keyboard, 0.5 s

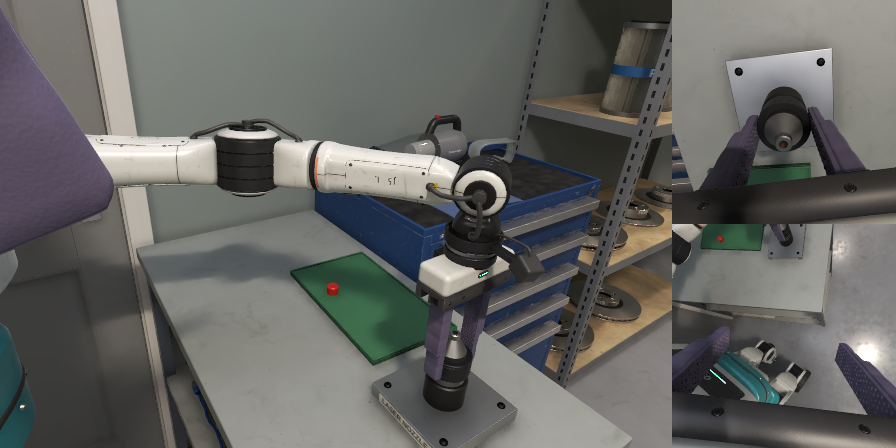R -82 -1 115, 12 90 41, 50 30 -81, 128. L 176 438 490, 0 100 0, -82 0 -57, 58. Base. Camera 533, 2 43 90, 100 -4 0

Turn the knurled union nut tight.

L> e27 x10
